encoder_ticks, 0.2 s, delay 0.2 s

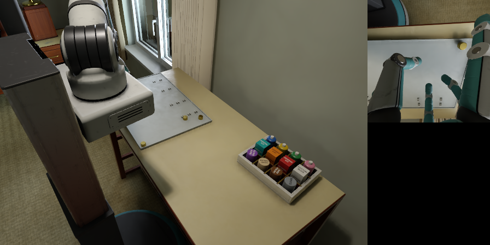R joints -64 63 82 0 35 37, 323 537 111, 0 -1 -100, 89 46 0, 60, tips 0 -38 147, 113 -36 129, 23 31 147, -22 31 147, -113 -37 129. Torso joints 899. Base. Camera -123 -594 799, 48 60 -64, 78 -62 0
1321,2762,2982,2044,2450,2470,60,0,-38,147,113,-36,129,23,31,147,-22,31,147,-113,-37,129,899,0,0,2048

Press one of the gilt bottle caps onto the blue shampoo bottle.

1257,2938,2675,2044,2577,2514,61,0,-38,147,113,-37,129,23,31,147,-23,32,146,-114,-37,128,899,0,0,2048
